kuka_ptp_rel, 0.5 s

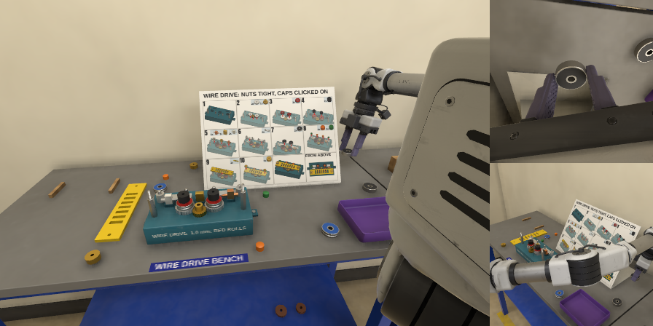R joints 54 104 -105 58 -57 89 71, 816 -234 72, -9 23 -97, -94 -34 0, 38. Torso joints 605. Base. Camera 143 184 412, 88 -9 -47, -11 -99 -1

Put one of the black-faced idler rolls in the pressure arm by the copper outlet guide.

PTP_REL {A1 1.94, A2 1.98, A3 1.10, A4 2.78, A5 0.91, A6 0.75, A7 1.06}
GRIP(28.2)
